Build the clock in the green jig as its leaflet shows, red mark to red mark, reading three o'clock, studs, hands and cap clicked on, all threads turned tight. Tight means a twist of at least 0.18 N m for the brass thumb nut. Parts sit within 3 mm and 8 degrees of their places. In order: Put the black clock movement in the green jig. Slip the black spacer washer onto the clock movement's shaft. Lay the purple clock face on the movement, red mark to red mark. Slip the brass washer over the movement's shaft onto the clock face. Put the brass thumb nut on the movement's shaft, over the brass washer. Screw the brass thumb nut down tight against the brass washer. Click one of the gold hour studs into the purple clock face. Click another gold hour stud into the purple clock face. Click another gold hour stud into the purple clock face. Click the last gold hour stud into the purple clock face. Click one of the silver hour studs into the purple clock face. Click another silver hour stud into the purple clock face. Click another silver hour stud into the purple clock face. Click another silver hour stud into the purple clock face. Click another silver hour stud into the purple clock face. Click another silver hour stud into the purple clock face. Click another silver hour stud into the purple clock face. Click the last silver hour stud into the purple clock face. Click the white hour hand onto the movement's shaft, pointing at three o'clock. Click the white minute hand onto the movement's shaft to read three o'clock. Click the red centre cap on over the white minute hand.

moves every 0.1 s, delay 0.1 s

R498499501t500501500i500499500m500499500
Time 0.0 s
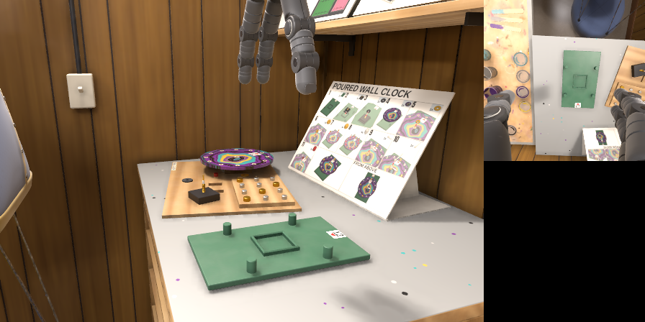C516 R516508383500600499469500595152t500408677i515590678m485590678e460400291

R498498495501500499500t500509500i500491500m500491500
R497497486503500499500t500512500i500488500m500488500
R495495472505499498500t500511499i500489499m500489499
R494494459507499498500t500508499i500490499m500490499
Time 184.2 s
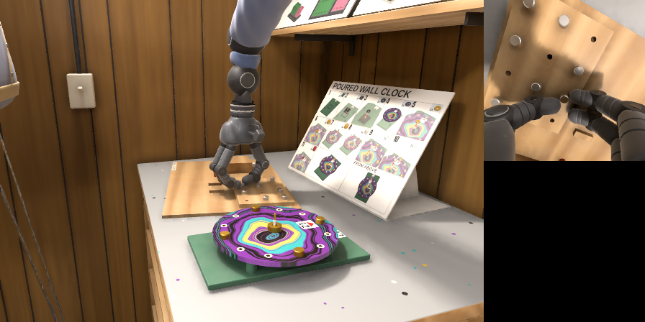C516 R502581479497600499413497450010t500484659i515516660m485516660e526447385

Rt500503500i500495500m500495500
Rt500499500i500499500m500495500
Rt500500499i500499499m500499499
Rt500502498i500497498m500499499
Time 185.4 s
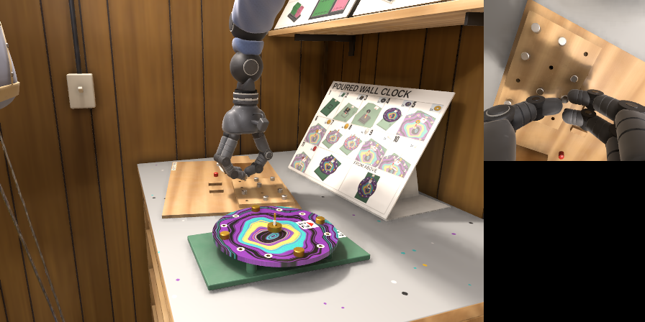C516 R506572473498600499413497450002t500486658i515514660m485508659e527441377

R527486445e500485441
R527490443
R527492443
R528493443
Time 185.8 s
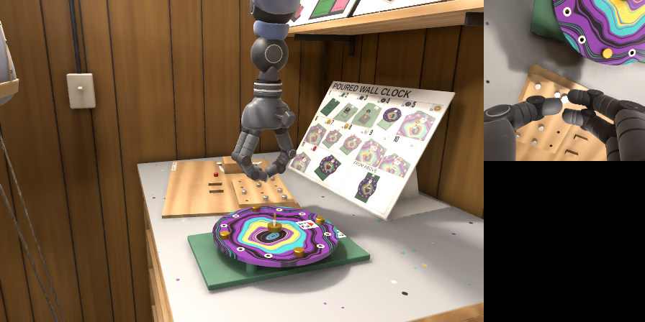C516 R517566449497600499413497450002t500486658i515514660m485508659e527434352

R528495442e489493445
R527498443e487494448
R526499446e487498454
R523501452e488499461
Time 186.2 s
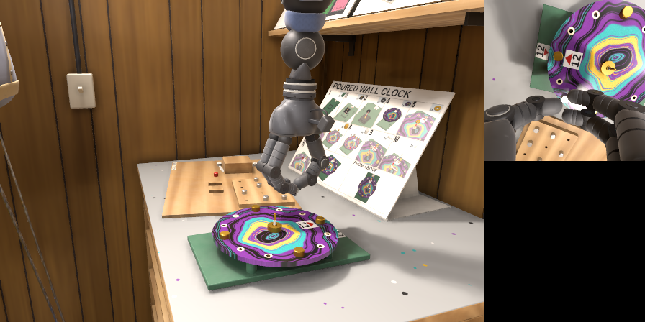C516 R530565423497600499413497450002t500486658i515514660m485508659e522431327

R519503462
R512507473
R507506483
R503506491
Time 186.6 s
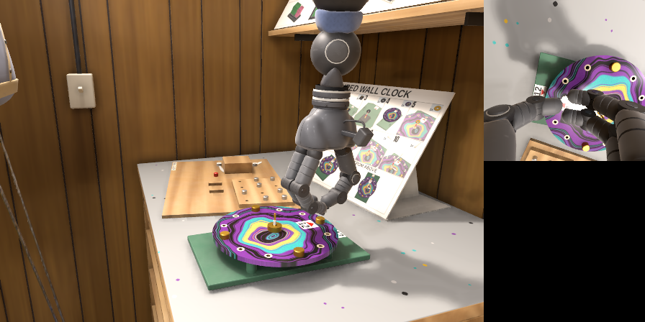C516 R539566406497600499414497450002t500486658i515514660m485508659e518431313

R501505497
R499503500499500499500
hold
hold
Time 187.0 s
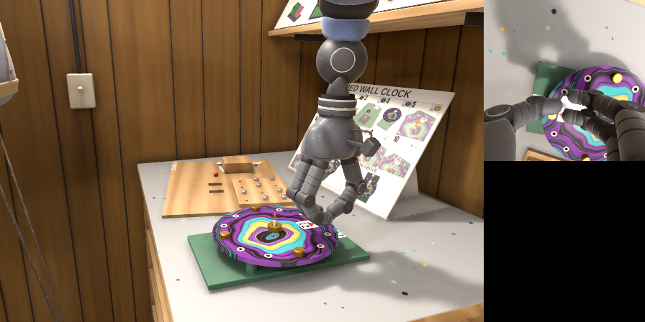C516 R540569403497600499413497450002t500486658i515514660m485508659e517433312

hold
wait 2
R499498502
hold
hold
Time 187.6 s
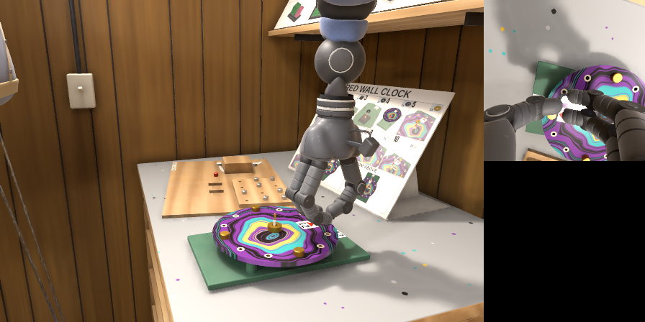C516 R540569403497600498413497450002t500486658i515514660m485508659e517433312

hold
R499504500
R499509500
R499508500
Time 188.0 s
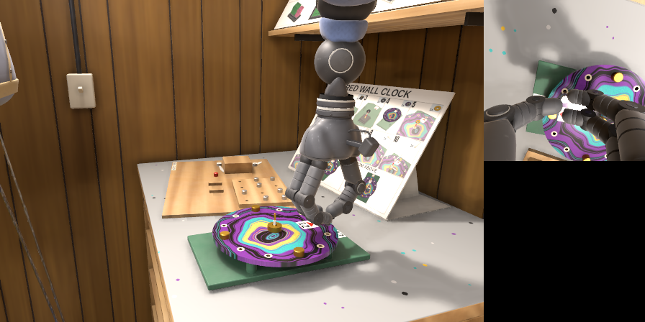C516 R540570403497600498413497450002t500486658i515514660m485508659e517433312

R499504501
R499502501
R498501501
R498500500
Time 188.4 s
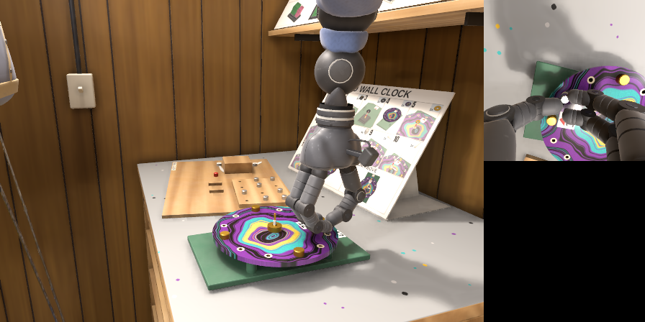C516 R540573403497600498413497450002t500486658i515514660m485508659e518435313

hold
R499499501
Rt500503499i500494497
hold
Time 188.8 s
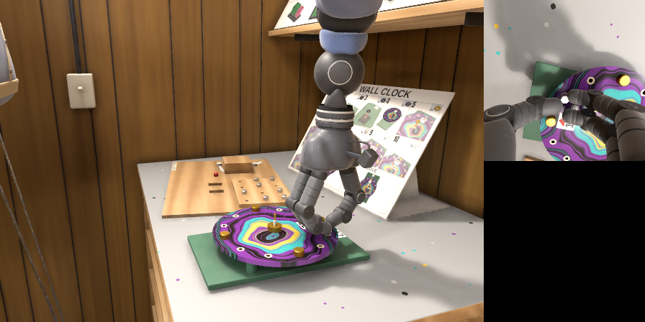C516 R540574403497600498413497450002t500486658i515514660m485508659e518436313

R499500500t500507496i500491495m500497498
R499502500t500509495i500490495m500495498
R499503501m500496498
R498502501t500509495i500489494m500497499
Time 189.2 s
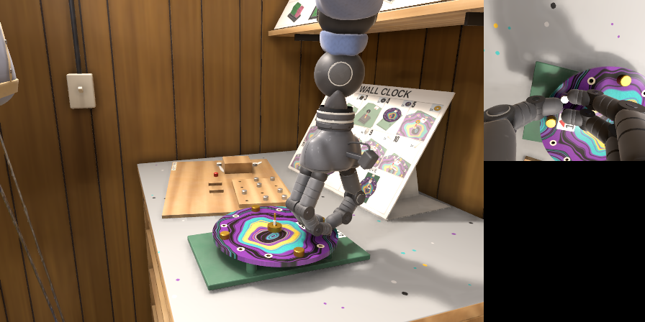C516 R540574403497600498413497450001t500486659i515513660m485505657e518436313

R498503501i500488494
R498505500
R498506500
R498507500
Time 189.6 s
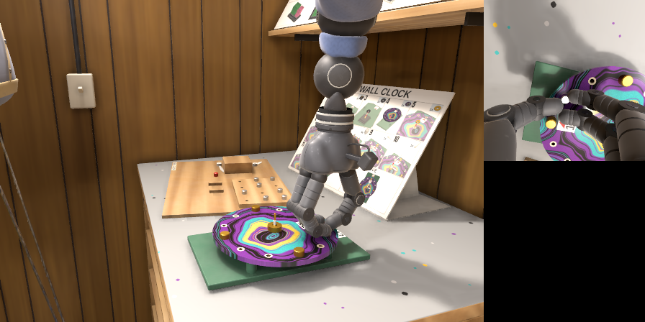C516 R540575403498600498413497450000t500487658i515514660m485503656e518436313

Rt500510495i500489496
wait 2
R497503500t500505498i500494498
R497501500t500499500i500499500
R498499501t500498500i500501500m500502500
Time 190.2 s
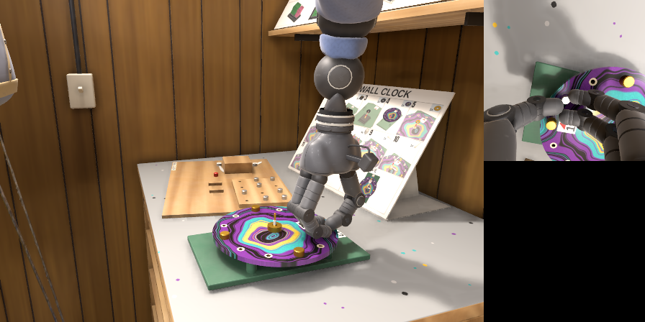C516 R540575403498600498413497450000t500487658i515515660m485503656e518437313

R498497501t500497500i500503500m500503500
R498496501t500496500i500505500m500505500
R499495500t500496500i500505499m500510501
R499492501i500502500m500511503e499496497
